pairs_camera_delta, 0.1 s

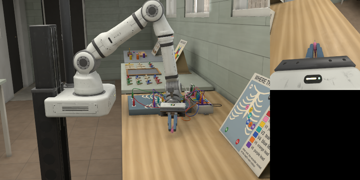R 162 166 1313, -10 79 -61, -99 0 16, 11. Base. Camera 1312, -3 -97 -23

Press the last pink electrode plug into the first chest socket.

position x=-3 y=-60 z=-5 rotation rx=-0.1 ry=+1.4 rz=-1.5 grip=-11 | base forward=+0 left=+0 turn_left=+0.0
